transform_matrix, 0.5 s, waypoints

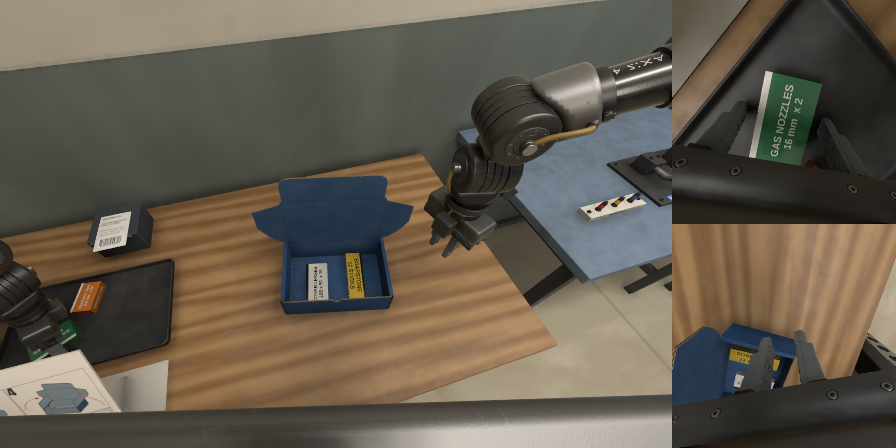R 430 -225 202, 0 0 -100, -85 -53 0, 24. L 315 620 21, -18 19 -97, 72 69 0, 80. Base. Head -2 53. Camera 124 -2 695, 59 -2 -80, -3 -100 0
right matrix: 0.525 -0.851 0.001 0.430 -0.851 -0.525 0.003 -0.225 -0.002 -0.003 -1.000 0.202; gripper: 0.024
left matrix: -0.669 0.722 -0.178 0.315 0.696 0.692 0.190 0.620 0.261 0.003 -0.965 0.021; gripper: 0.080
base: 0.000 0.000 0.000
head: -0.028 0.933

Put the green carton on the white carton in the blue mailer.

left matrix: -0.668 0.722 -0.178 0.314 0.697 0.691 0.190 0.620 0.260 0.003 -0.966 0.022; gripper: 0.036
